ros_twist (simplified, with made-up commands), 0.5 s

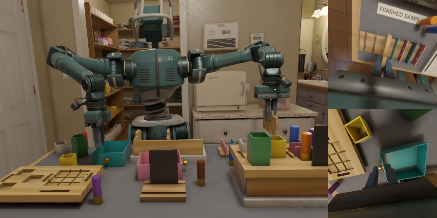R 515 -231 100, 0 1 -100, -99 15 0, 24. L 486 401 150, 0 0 -100, -14 -99 0, 7. Base. Camera 1341 -57 365, -98 7 -18, 8 100 -4

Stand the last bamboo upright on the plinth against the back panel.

right_twist: {linear: {x: 0.000, y: 0.000, z: 0.000}, angular: {x: 0.00, y: 0.00, z: 0.00}}
right_gripper: {position: 0.024}
left_twist: {linear: {x: -0.042, y: -0.220, z: 0.052}, angular: {x: 0.00, y: 0.03, z: 0.00}}
left_gripper: {position: 0.000}
cmd_vel: {linear: {x: 0.000, y: 0.000}, angular: {z: 0.000}}
